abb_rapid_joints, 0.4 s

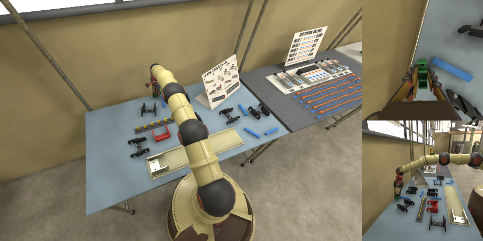R joints 15 70 8 34 5 56 67, 899 -221 861, 20 1 -98, -98 -8 -20, 23. Torso joints 249. Base. Camera 44 145 1732, 47 -35 -81, -59 -81 0
MoveAbsJ [15.5,69.8,8.4,34.5,4.6,55.9,67.4], vmax, fine, tool0;
g_MoveTo 23.3;
Set_torso [249.3];
Set_base [0.0,0.0,0.0];

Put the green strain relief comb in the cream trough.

MoveAbsJ [14.4,52.0,15.9,50.6,5.7,52.0,60.4], vmax, fine, tool0;
g_MoveTo 15.5;
Set_base [0.1,0.0,0.0];
